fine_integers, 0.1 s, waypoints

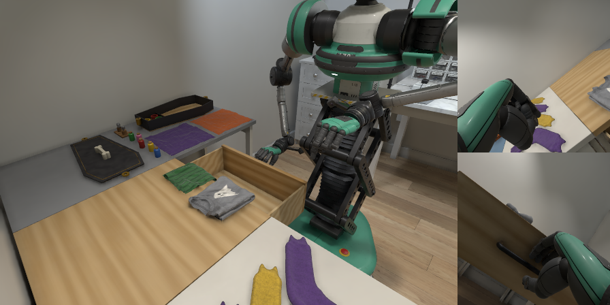R 258 -222 664, 77 7 -64, 64 6 77, 33, tips 15 22 124, 20 70 125, 5 70 125, -13 70 122, -28 69 109. L 469 117 965, 57 -10 -82, -80 14 -58, 0, tips 21 -44 80, 17 -47 124, 6 -44 74, -10 -40 66, -23 -38 60. Base. Camera 1037 405 1330, -58 -64 -50, -72 69 -5
25800,-22215,66447,16252,17924,8371,3302,1483,2236,12391,2030,7048,12529,460,7029,12528,-1288,7014,12183,-2794,6922,10911,46897,11689,96460,-17135,20463,-6502,0,2087,-4420,8036,1732,-4697,12425,598,-4357,7411,-1003,-4011,6631,-2252,-3845,5986,0,0,0

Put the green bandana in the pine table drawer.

25695,-22221,66497,16254,17927,8370,3410,1544,2202,12464,2108,7152,12577,435,7110,12526,-1287,7224,12179,-2794,7395,10913,46951,11674,96432,-17172,20528,-6431,0,2085,-4442,8041,1679,-4774,12446,603,-4331,7480,-997,-3971,6710,-2239,-3853,6012,-61,36,-2
